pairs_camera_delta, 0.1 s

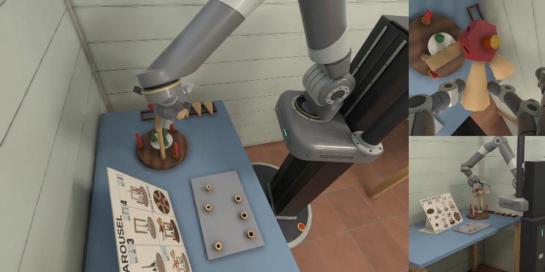R -107 -93 730, -4 8 100, 33 -94 9, 34, tips 0 -31 176, 30 102 173, 0 27 178, -30 100 174. Base. Camera 774, 6 -65 -76

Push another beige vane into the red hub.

position x=+4 y=-8 z=+7 rotation rx=+0.9 ry=-5.3 rz=-6.6 grip=-15 thumb thumb_x=+0 thumb_y=+4 thumb_z=-1 index index_x=+0 index_y=+0 index_z=+0 middle middle_x=+0 middle_y=-6 middle_z=-1 ring ring_x=+0 ring_y=+1 ring_z=+0 | base forward=+0 left=+0 turn_left=+0.0
